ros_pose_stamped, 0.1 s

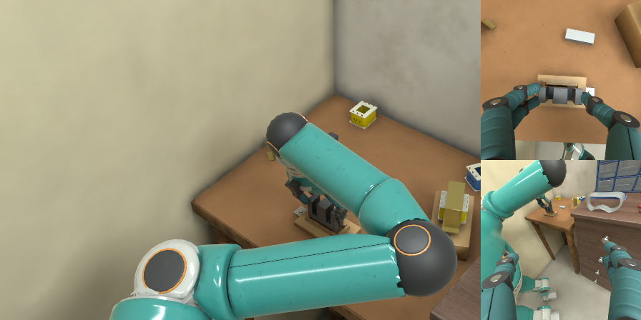R 366 -101 216, 5 89 -45, 97 -14 -18, 126, tips 0 -75 146, 12 74 147, -12 74 147. L 321 509 72, 25 25 -94, 70 -72 -1, 59, tips 0 38 145, 12 -39 146, -12 -39 147. Base. Camera 239 -332 945, -5 75 -66, 99 -2 -10
right_pose: {position: {x: 0.3656, y: -0.1006, z: 0.2157}, orientation: {x: -0.672, y: -0.522, z: -0.344, w: 0.397}}
right_gripper: {position: 0.1261}
right_thumb: {thumb_x: 0.0000, thumb_y: -0.0749, thumb_z: 0.1456}
right_index: {index_x: 0.0115, index_y: 0.0736, index_z: 0.1467}
right_middle: {middle_x: -0.0115, middle_y: 0.0736, middle_z: 0.1467}
left_pose: {position: {x: 0.3214, y: 0.5093, z: 0.0720}, orientation: {x: -0.912, y: -0.370, z: -0.163, w: 0.070}}
left_gripper: {position: 0.0592}
left_thumb: {thumb_x: 0.0000, thumb_y: 0.0376, thumb_z: 0.1450}
left_index: {index_x: 0.0115, index_y: -0.0386, index_z: 0.1465}
left_middle: {middle_x: -0.0115, middle_y: -0.0387, middle_z: 0.1465}
base: {forward: 0.0000, left: 0.0000, turn_left: 0.000}

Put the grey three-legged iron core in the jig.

right_pose: {position: {x: 0.3654, y: -0.1006, z: 0.2159}, orientation: {x: -0.672, y: -0.522, z: -0.344, w: 0.398}}
left_pose: {position: {x: 0.3223, y: 0.5076, z: 0.0661}, orientation: {x: -0.910, y: -0.369, z: -0.172, w: 0.075}}
left_gripper: {position: 0.0447}
left_thumb: {thumb_x: 0.0000, thumb_y: 0.0001, thumb_z: 0.1322}
left_index: {index_x: 0.0115, index_y: -0.0077, index_z: 0.1385}
left_middle: {middle_x: -0.0115, middle_y: -0.0077, middle_z: 0.1385}
